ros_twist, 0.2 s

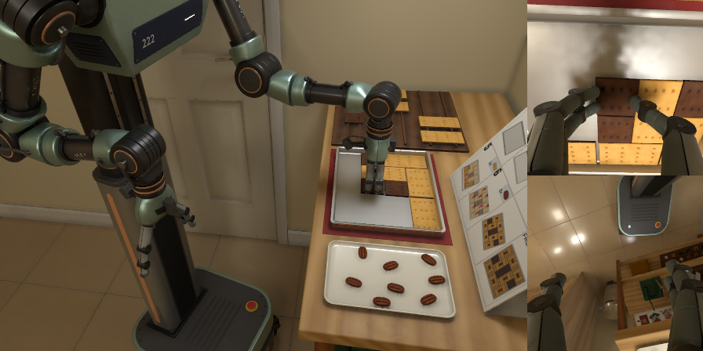R 203 -241 98, 0 0 -100, 0 100 0, 126, tips 0 -75 146, 12 74 147, -12 74 147. L 521 193 28, 0 0 -100, -25 97 0, 39, tips 0 28 146, 12 -28 146, -12 -28 146. Base. Camera 673 -659 728, -38 68 -62, 90 44 -6

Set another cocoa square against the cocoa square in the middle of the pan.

right_twist: {linear: {x: 0.000, y: 0.000, z: 0.000}, angular: {x: 0.00, y: 0.00, z: 0.00}}
right_gripper: {position: 0.126}
right_thumb: {thumb_x: 0.000, thumb_y: 0.000, thumb_z: 0.000}
right_index: {index_x: 0.000, index_y: 0.000, index_z: 0.000}
right_middle: {middle_x: 0.000, middle_y: 0.000, middle_z: 0.000}
left_twist: {linear: {x: 0.002, y: 0.004, z: -0.001}, angular: {x: 0.00, y: 0.00, z: 0.00}}
left_gripper: {position: 0.039}
left_thumb: {thumb_x: 0.000, thumb_y: 0.033, thumb_z: 0.001}
left_index: {index_x: 0.000, index_y: -0.024, index_z: 0.004}
left_middle: {middle_x: 0.000, middle_y: -0.024, middle_z: 0.004}
cmd_vel: {linear: {x: 0.000, y: 0.000}, angular: {z: 0.00}}
